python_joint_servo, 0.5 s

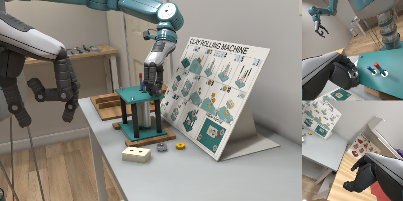R joints 38 67 -29 124 60 -73 30, 448 -303 263, 0 0 -100, 97 26 0, 24, tips 15 19 125, 15 74 125, 6 43 74. L joints 83 41 -98 69 127 -67 -89, 494 218 151, 0 -1 -100, 23 97 -1, 20, tips 16 -30 123, 24 -65 125, 7 -64 124. Torso joints 381. Base. Camera 668 -664 393, -20 93 -29, 98 19 -8
right.servo_j([0.656, 1.174, -0.502, 2.171, 1.041, -1.281, 0.522])
right.gripper.move(0.024)
right.move_thumb(0.015, 0.019, 0.125)
right.move_index(0.015, 0.074, 0.125)
right.move_middle(0.006, 0.043, 0.074)
left.servo_j([1.445, 0.721, -1.703, 1.200, 2.211, -1.174, -1.554])
left.gripper.move(0.020)
left.move_thumb(0.016, -0.030, 0.123)
left.move_index(0.024, -0.065, 0.125)
left.move_middle(0.007, -0.064, 0.124)
torso.move(0.381)
base.move(0.000, 0.000, 0.000)

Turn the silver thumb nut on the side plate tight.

right.servo_j([0.654, 1.171, -0.504, 2.171, 1.037, -1.279, 0.523])
right.gripper.move(0.025)
right.move_middle(0.006, 0.044, 0.074)
left.servo_j([1.456, 0.366, -1.741, 0.707, 2.127, -1.718, -2.301])
left.gripper.move(0.005)
left.move_thumb(0.016, -0.044, 0.119)
left.move_index(0.023, -0.056, 0.122)
left.move_middle(0.006, -0.057, 0.122)
torso.move(0.383)
